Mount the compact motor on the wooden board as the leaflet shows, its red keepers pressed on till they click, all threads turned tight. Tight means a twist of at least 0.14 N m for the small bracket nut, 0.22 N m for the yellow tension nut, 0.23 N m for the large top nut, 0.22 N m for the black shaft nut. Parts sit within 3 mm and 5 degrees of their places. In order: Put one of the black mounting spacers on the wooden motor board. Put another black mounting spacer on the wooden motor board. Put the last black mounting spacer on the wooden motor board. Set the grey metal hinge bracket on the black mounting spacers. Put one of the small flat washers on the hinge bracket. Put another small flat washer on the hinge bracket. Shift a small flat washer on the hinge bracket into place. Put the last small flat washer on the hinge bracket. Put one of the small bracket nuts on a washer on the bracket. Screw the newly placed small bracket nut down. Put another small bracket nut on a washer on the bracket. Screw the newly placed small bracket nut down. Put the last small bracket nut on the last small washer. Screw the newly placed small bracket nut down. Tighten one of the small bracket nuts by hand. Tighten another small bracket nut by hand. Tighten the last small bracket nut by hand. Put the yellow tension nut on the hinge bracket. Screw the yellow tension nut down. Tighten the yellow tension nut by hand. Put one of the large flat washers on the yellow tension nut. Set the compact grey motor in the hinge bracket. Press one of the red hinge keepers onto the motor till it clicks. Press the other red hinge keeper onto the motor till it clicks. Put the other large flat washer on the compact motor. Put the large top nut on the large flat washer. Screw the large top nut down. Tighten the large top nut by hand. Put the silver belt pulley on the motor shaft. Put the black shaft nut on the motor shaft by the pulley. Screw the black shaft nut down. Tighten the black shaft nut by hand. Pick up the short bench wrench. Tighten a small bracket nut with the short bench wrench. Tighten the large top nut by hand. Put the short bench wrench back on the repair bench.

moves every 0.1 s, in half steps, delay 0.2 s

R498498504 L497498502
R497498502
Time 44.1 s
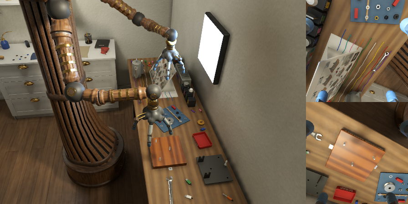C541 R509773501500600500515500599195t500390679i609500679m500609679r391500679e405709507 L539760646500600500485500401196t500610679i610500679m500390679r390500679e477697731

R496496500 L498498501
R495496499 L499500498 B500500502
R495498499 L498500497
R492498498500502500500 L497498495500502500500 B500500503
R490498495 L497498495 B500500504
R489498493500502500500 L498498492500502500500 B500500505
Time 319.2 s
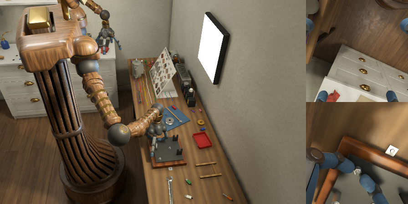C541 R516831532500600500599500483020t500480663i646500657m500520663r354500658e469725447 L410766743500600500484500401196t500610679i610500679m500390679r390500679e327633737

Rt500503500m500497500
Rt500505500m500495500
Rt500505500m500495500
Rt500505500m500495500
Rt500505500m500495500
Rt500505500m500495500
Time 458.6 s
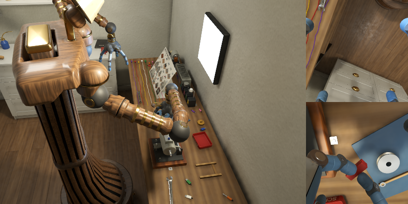C541 R537815563496600500564502577009t500485663i615500677m500514663r384500677e541733461 L430767682500600499485499401196t500610679i610500679m500390679r390500679e347633674

R523464442499464503500
R522464440499462503500
R525464441501462502500
R525462441501464502500
R523466442501464502500e493458453
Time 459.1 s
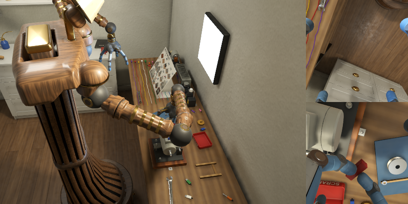C541 R544805547495600499533502595009t500485663i615500677m500514663r384500677e541723446 L430767682500600499485499401196t500610679i610500679m500390679r390500679e347633674

R518480449501464502500
R514498461501466502500
R507522477501468502500
R503540489501472502500
R500540496501480502500
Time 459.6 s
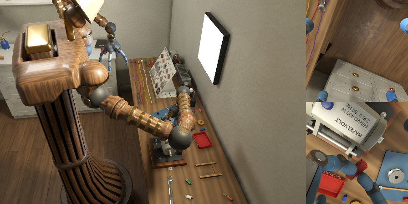C541 R549801534493600499496501600009t500485663i615500677m500514663r384500677e538715433 L430766682500600499485500401196t500610679i610500679m500390679r390500679e347633674

R499528498500486500500
R498512497
hold
hold
R499498498
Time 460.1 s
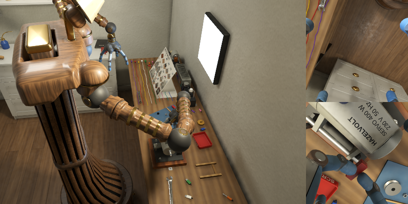C541 R549808534493600498484501599009t500485663i615500677m500514663r384500677e538718434 L430767682500600499485500401196t500610679i610500679m500390679r390500679e347633674

R499500498
R502504499500500504500
R503508498499500510500
R505512497498500513500
R505514497498500513500
R503514498499500510500
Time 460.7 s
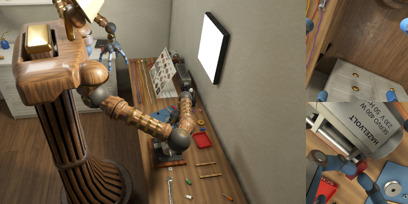C541 R550809534488599498484500599009t500485663i615500677m500514663r384500677e538719435 L430767682500600499485500401196t500610679i610500679m500390679r390500679e347633674

R502512499500500507500
R499508498e505500511
R498506497
R500504496
R500504496500500500500
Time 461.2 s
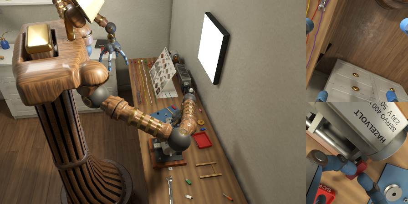C541 R551813534481598497484500599009t500485663i615500677m500514663r384500677e538721438 L430767682500600499485500401196t500610679i610500679m500390679r390500679e347633674

R501502495
R500500493
R500500493
hold
hold
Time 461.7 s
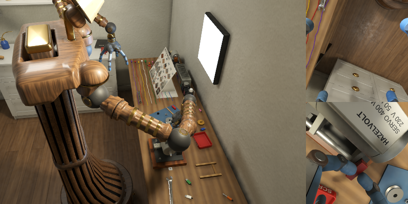C541 R551813533481598497484500599009t500485663i616501676m500514663r384500677e538721437 L430767682500600499485499401196t500610679i610500679m500390679r390500679e347633674

R499500498
hold
R498502501
hold
R498500501
R499500498
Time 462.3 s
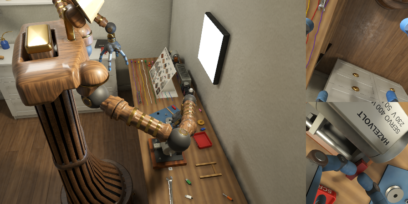C541 R551814534480598497484500599009t500485663i616500676m500514663r384500677e538722438 L430767682500600499485500401196t500610679i610500679m500390679r390500679e347633674

R498500497
R497502495
R492502495
R491502496
R491502496
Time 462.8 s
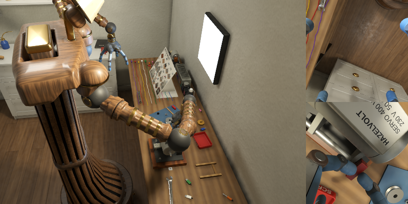C541 R550814533481598497484500599009t500486663i617500676m500514663r384500677e538722437 L430767682500600499485499401196t500610679i610500679m500390679r390500679e347633674

R491502496
hold
R496502498
hold
R499502498
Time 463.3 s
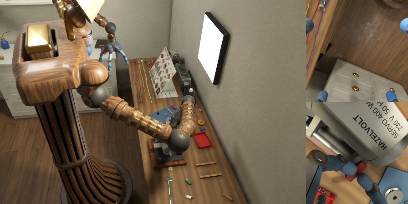C541 R549815533481598497484500599009t500486663i616500676m500514663r384500677e538722437 L430767682500600499485499401196t500610679i610500679m500390679r390500679e347633674

R502502499
R503502498
hold
Rm502490492
R501502497
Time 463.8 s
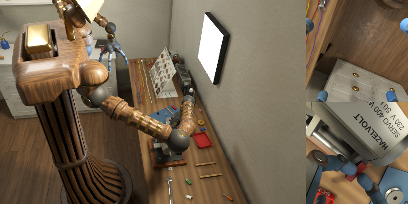C541 R549815533481598497484500599009t500486663i616500676m500514663r384500677e538723437 L430766682500600499485500401196t500610679i610500679m500390679r390500679e347633674

Rt500509493i502500499m502486489r498500499
Rt500517486i506500498m500475478r495500497
Rt499524477i504500499m499465464
R499504498500500504500t500525476i501500500m499464462r499500499
R499506498498500508500i497500502m499464461r502500501
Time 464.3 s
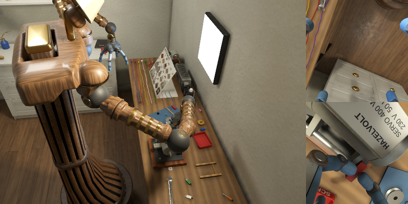C541 R550815533481598497484500599009t500486663i621500675m501514663r380500675e538723437 L430767682500600499485499401196t500610679i610500679m500390679r390500679e347633674

R499512498499500510500i496500502r503500502
R499516498499500510500r503500501
R499522498500500507500
R501528497500500504500
R501534497499500503500
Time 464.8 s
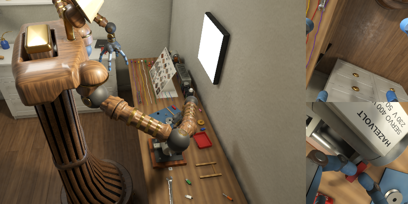C541 R549816533473596496484500599009t500486662i617500677m502515663r384500677e538724439 L430766682500600500485500401196t500610679i610500679m500390679r390500679e347633674

R501538497499500503500
R499528498500500500500
R499516498500500493500t500524480i499500500m498462463r501500501e502496499
R499504498501500490500
R499492498502500487500
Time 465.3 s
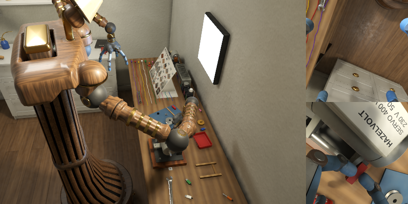C541 R549817533474596496485500599010t500486660i616500677m502515662r384500676e538724439 L430767682500600499485499401196t500610679i610500679m500390679r390500679e348633674

R499490498502500487500
R499490498503500489500t500525476m498463459
R499490498
R499492498
Rt500526473
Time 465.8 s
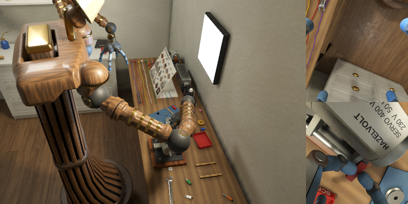C541 R549815533483598497484500599008t500486664i617500676m501514664r385500677e538722437 L430766682500600500485500401196t500610679i610500679m500390679r390500679e347633674

hold
R499494498500500500500t500521481m499470471
Rt500508494m500488491
Rt500499500i501500500m500501500
Rt500498500i501500500
Rt500497500i499500500m500502500
Rt500496500i504500498m500505500r494500497
Rt500492499i516500491m499509499r483500491
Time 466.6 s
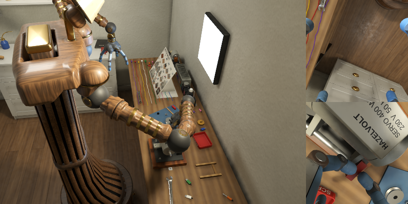C541 R550815533482598497484500599009t500485664i618500676m501514664r385500677e538722437 L430766682500600499485500401196t500610679i610500679m500390679r390500679e347633674

Rt500494499i520500488m499507499r483500491
Ri519500488r484500490
Ri513500490r485500489
Ri508500493r488500490
Ri504500496r492500493
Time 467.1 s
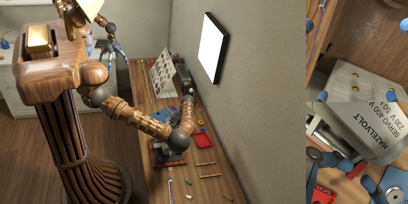C541 R550815533482598497484500599026t500477663i637500665m500522663r367500668e538722437 L430767682500600499485499401196t500610679i610500679m500390679r390500679e347633674

Ri505500496
hold
Ri505500496r499500499
R498496497
R498482497500504500500
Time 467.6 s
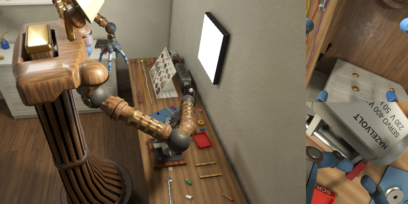C541 R550815533482598497484500599026t500477663i644500659m500523663r355500658e538722437 L430767682500600499485499401196t500610679i610500679m500390679r390500679e347633674

R500464500499510498500
R500454512498518497500i502500498
R500456531497524495500
R501482560497528495500e523492554
R502512585497532495500i503500497
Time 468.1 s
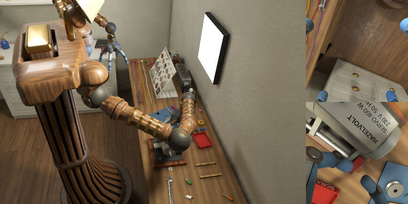C541 R550808534484599497492501600026t500477663i644500659m500523663r354500657e538719436 L430766682500600500485500401196t500610679i610500679m500390679r390500679e347633674

R504528598497532495500
R503530601496532493500
R503530601498532492500e515522601
R502530599499532494500e509520600
R504528598500530493500e503524601
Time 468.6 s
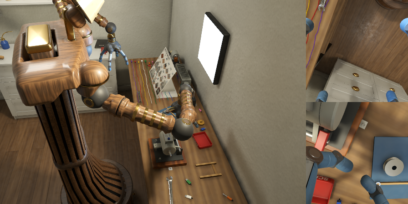C541 R551811557488599497522505597026t500477663i644500660m500523663r354500657e544723457 L430767682500600500485500401196t500610679i610500679m500390679r390500679e347633674

R503528601500530493500e497522600
R503530601500532493500e492522603
R505530600500532493500e487520602
R505530600500532493500e482518605
R505528600502532492500e477516608
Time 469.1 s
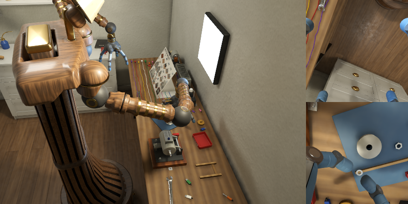C541 R552820588492600498553506585026t500477663i644500660m500523663r354500657e544729491 L430767682500600500485500401196t500610679i610500679m500390679r390500679e347633674

R505528600502532492500e469514608
R504528598502530492500e463512609
R502526592503528493500e459510602
R504524580503526493500e457508591
R505516558503520493500
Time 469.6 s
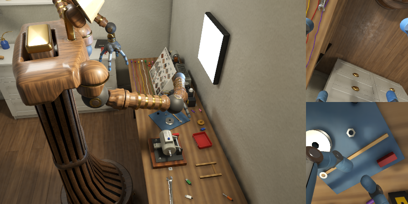C541 R554827614497600498574504567026t500477663i644500660m500523663r354500657e537732515 L430767682500600500485500401196t500610679i610500679m500390679r390500679e347633674

R501510537504512495500
R502502515502504496500
R501500502
R499498498502500499500
hold
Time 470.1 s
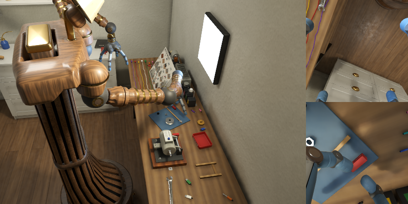C541 R555832629500600499584500555026t500477663i644500660m500523663r354500657e529733531 L430767682500600499485500401196t500610679i610500679m500390679r390500679e347633673

R499500498
R497512499500502500500
R497522499
R496526498502502499500
R498522497
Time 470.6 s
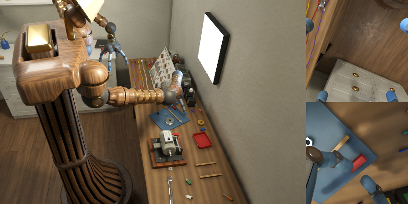C541 R554833629500600500584500554026t500477663i644500660m500523663r354500657e529734531 L430767682500600499485499401196t500610679i610500679m500390679r390500679e347633674

R500512496
hold
hold
Rt500503500i502500498m500497500
Rt500505500m500495500
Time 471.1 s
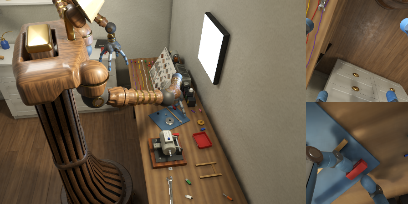C541 R554838629500600500585500553026t500477663i644500660m500523663r354500657e527736532 L430767682500600499485500401196t500610679i610500679m500390679r390500679e347633673

Rt500505500m500495500
R498498497t500505500m500494500
Rt500505500m500494500
Rt500505500m500494500
Rt500505499m500494499
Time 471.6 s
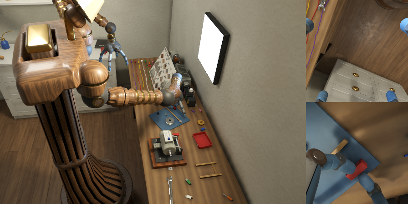C541 R554838629500600500585500553011t500484663i643500661m500516664r354500657e527736532 L430767682500600499485499401196t500610679i610500679m500390679r390500679e347633674

Rt500502499m500497498
Rt500504496i501500499m500494494r503500503
Ri499500501r505500504
Ri497500502m500493495r507500506
Ri496500503m500492495r508500506
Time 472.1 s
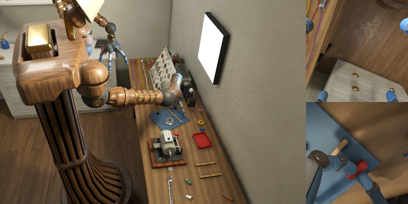C541 R554838629500600500585500553009t500486663i641500662m500514663r357500660e527736532 L430767682500600499485499401196t500610679i610500679m500390679r390500679e347633674

Rt500505496i495500504m500492494r508500506
Rt500506496i492500506m500491494r508500506
Rt500506495i492500506m500490493r508500505
Rt500507495r508500505
Ri496500503m500489492r508500505
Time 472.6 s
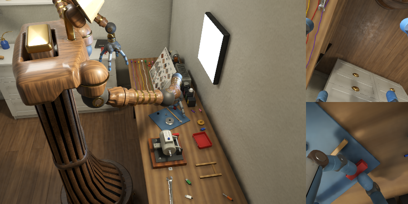C541 R554838629500600500585500553009t500486663i633500669m500514663r369500668e527736532 L430767682500600499485499401196t500610679i610500679m500390679r390500679e347633674

Rr508500505
Ri499500501r509500504
hold
Rr505500503
hold
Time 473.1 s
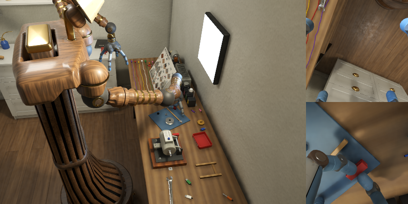C541 R554838629500600500585500553009t500486663i628500671m500514663r381500675e527736532 L430767682500600499485499401196t500610679i610500679m500390679r390500679e347633674

hold
hold
R498490497
R500480496
R500478493
R499480487
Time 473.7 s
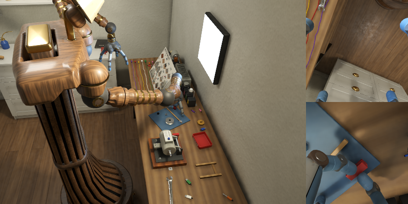C541 R554837629501600500585499553009t500486663i628500672m500514663r383500677e528736531 L430767682500600499485499401196t500610679i610500679m500390679r390500679e347633674

R498482473501496502500e516490481
R498480462501490502500
R500472439501486502500
R500464418499482503500
R501456406499480503500e540484408
